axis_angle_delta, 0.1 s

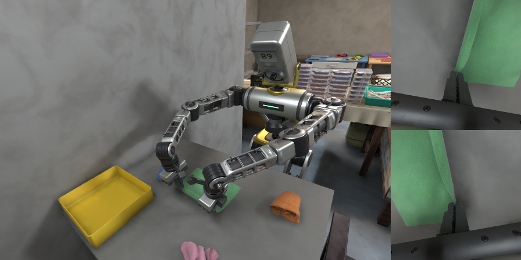R 562 -180 46, -17 5 -98, 98 2 -17, 2. L 562 -2 44, -16 -21 -96, -98 -3 17, 2. Base. Camera 943 330 637, -63 -63 -45, -68 73 -8

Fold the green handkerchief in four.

right position: 0.1 0.0 0.0; rotation: -0.07 -0.05 1.00 0.3; gripper: 0.5
left position: 0.2 0.0 0.0; gripper: 0.5
base: 0.0 0.0 0.0
